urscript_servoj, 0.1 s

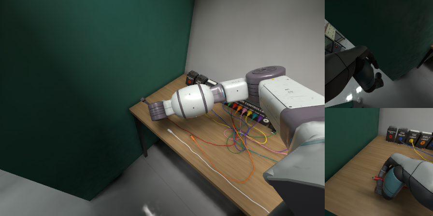R joints 89 51 -101 110 -157 85 -27, 704 -269 -2, 40 16 -90, 35 -94 -1, 0, tips 25 43 132, 27 71 134, 9 55 90. L joints 113 87 -66 124 88 -87 51, 538 419 440, -14 -17 -98, -97 -20 17, 6, tips 24 -40 133, 26 -77 135, 9 -54 93. Torso joints 489. Base. Head -27 47. Camera 181 -36 654, 61 -31 -73, -45 -89 0
servoj([1.5506, 0.8845, -1.7567, 1.9214, -2.7327, 1.4777, -0.4664]) # right
rq_move(255) # right
set_thumb([0.025, 0.043, 0.132]) # right
set_index([0.027, 0.071, 0.134]) # right
set_middle([0.009, 0.055, 0.090]) # right
servoj([1.9708, 1.5212, -1.1567, 2.1621, 1.5327, -1.5266, 0.8967]) # left
rq_move(243) # left
set_thumb([0.024, -0.040, 0.133]) # left
set_index([0.026, -0.077, 0.135]) # left
set_middle([0.009, -0.054, 0.093]) # left
set_torso([0.489])
set_base([0.000, 0.000, 0.0000])
set_head([-0.4705, 0.8209])

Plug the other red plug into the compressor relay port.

servoj([1.5501, 0.8839, -1.7574, 1.9204, -2.7336, 1.4780, -0.4662]) # right
set_thumb([0.026, 0.052, 0.129]) # right
set_index([0.029, 0.064, 0.130]) # right
set_middle([0.009, 0.055, 0.086]) # right
set_base([0.000, 0.000, 0.0001])
